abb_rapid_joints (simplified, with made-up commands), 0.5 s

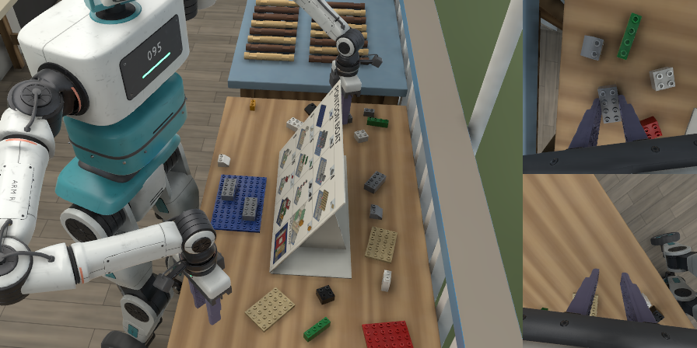R joints 65 61 -82 113 -106 82 -14, 400 -279 83, 0 0 -100, -92 40 0, 39. L joints 83 74 -115 84 92 -58 48, 406 511 18, 0 0 -100, 63 -78 0, 30. Torso joints 392. Base. Camera 769 -745 1067, -32 63 -71, 90 44 -1
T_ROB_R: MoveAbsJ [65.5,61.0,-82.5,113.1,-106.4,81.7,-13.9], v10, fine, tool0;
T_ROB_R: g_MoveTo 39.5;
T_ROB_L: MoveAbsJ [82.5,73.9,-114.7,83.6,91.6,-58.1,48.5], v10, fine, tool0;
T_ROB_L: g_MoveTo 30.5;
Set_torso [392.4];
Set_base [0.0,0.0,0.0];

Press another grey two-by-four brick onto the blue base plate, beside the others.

T_ROB_L: MoveAbsJ [90.2,80.2,-109.2,91.7,89.3,-70.8,46.2], v200, fine, tool0;
T_ROB_L: g_MoveTo 0.0;
Set_base [-0.2,0.0,0.0];
